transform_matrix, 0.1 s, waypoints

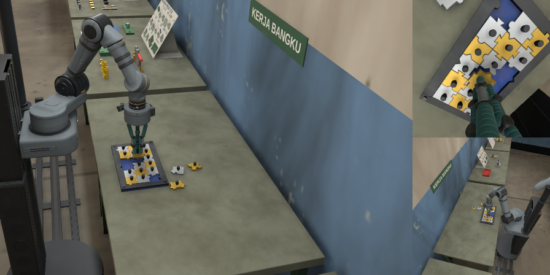R 385 -49 57, -1 1 -100, -12 -99 -1, 12. Base. Camera 218 -1612 1074, 24 82 -52, 97 -24 6
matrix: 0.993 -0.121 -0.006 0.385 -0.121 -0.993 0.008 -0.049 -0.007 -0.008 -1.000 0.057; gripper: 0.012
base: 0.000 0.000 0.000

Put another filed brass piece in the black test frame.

matrix: 0.992 -0.129 -0.008 0.385 -0.129 -0.992 0.005 -0.049 -0.008 -0.004 -1.000 0.042; gripper: 0.000
base: 0.000 0.000 0.001
